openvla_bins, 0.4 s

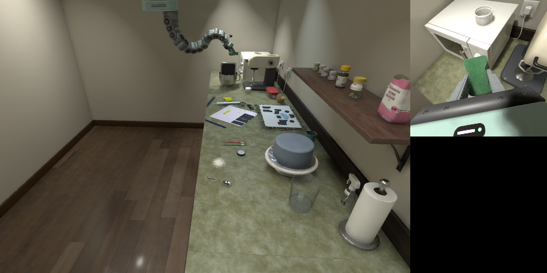R 306 -928 2546, 53 42 74, 63 39 -68, 43. Base. Camera 1727, 0 -87 -50

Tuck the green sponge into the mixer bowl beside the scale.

128 128 128 128 128 128 97 127 126 128
